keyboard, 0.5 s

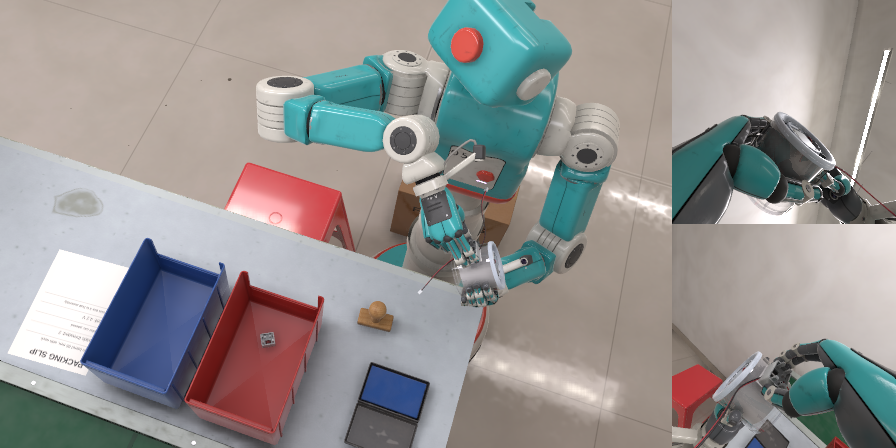R 197 831 390, 56 77 -31, -9 -32 -94, 19, tips 10 18 82, 16 47 83, 4 47 82, -6 28 37, -14 28 33. L 217 865 379, -35 -91 24, 2 25 97, 59, tips 10 4 82, 14 -66 82, 2 -64 84, -8 -65 81, -19 -69 67. Camera 1228, 2 89 45, 100 -3 0

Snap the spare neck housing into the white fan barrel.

R> d4 f8 s3 k1 q1 x15 thumb 1 5 -4 index 0 -4 -2 middle 0 -3 -2 L> x15
